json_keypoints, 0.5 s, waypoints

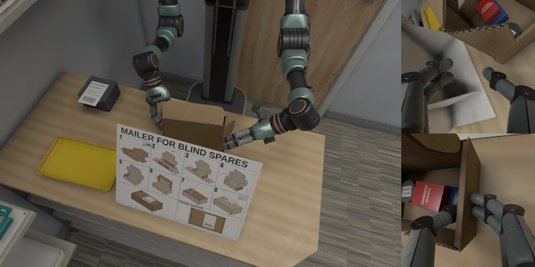R 590 -107 48, 47 40 -79, 18 -92 -35, 7, tips 0 -12 144, 12 11 146, -12 13 146. L 688 149 157, 15 -73 -66, -64 43 -63, 44, tips 0 31 145, 12 -30 147, -12 -30 147. Base. Camera 1144 133 905, -52 -10 -84, -22 98 1
{"right": {"points": [534.6, -154.9, 142.9, 588.0, -94.8, 52.8, 592.9, -119.8, 43.2], "thumb": [0.0, -12.2, 144.4], "index": [11.5, 11.3, 145.6], "middle": [-11.5, 12.8, 145.9]}, "left": {"points": [669.6, 237.0, 236.1, 667.2, 162.6, 136.6, 708.2, 135.0, 176.7], "thumb": [0.0, 30.7, 145.3], "index": [11.5, -30.1, 147.0], "middle": [-11.5, -30.0, 146.8]}, "base": [0.0, 0.0, 0.000]}

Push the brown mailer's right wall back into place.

{"right": {"points": [535.1, -155.5, 142.7, 587.2, -89.7, 54.8, 594.3, -125.2, 41.0], "thumb": [0.0, -18.8, 144.7], "index": [11.5, 17.6, 145.7], "middle": [-11.5, 17.5, 146.2]}, "left": {"points": [669.7, 236.6, 236.1, 667.2, 162.4, 136.6, 708.3, 134.6, 176.8], "thumb": [0.0, 30.9, 145.2], "index": [11.5, -30.0, 147.1], "middle": [-11.5, -29.9, 147.3]}, "base": [0.1, 0.1, 0.000]}
